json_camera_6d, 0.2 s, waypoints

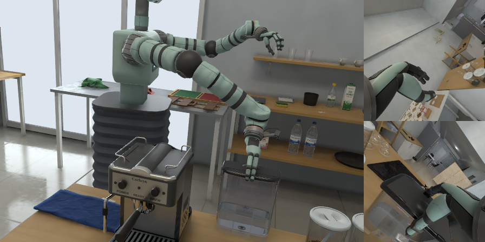R 217 166 1020, -13 98 14, -27 10 -96, 81, tips 12 -10 103, 20 90 104, 5 86 105. L 414 -311 1424, 26 93 -25, -46 35 81, 27, tips 13 -19 104, 20 -59 105, 6 -59 106. Base. Camera 662, 8 -95 -30
{"right": {"position": [0.217, 0.166, 1.020], "rotation": [0.954, 0.162, -0.251, -0.269, 0.103, -0.958], "gripper": 0.081, "thumb": [0.012, -0.010, 0.103], "index": [0.020, 0.090, 0.104], "middle": [0.005, 0.086, 0.105]}, "left": {"position": [0.414, -0.311, 1.424], "rotation": [-0.847, 0.095, -0.523, -0.463, 0.348, 0.815], "gripper": 0.027, "thumb": [0.013, -0.019, 0.104], "index": [0.020, -0.059, 0.105], "middle": [0.006, -0.059, 0.106]}, "base": [0.000, 0.000, 0.000]}

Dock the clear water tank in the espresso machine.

{"right": {"position": [0.217, 0.167, 1.021], "rotation": [0.954, 0.162, -0.251, -0.269, 0.105, -0.957], "gripper": 0.052, "thumb": [0.013, 0.020, 0.106], "index": [0.019, 0.077, 0.108], "middle": [0.005, 0.075, 0.106]}, "left": {"position": [0.414, -0.311, 1.424], "rotation": [-0.847, 0.094, -0.523, -0.464, 0.349, 0.814], "gripper": 0.027, "thumb": [0.013, -0.019, 0.104], "index": [0.020, -0.059, 0.105], "middle": [0.006, -0.059, 0.106]}, "base": [0.000, 0.000, 0.000]}
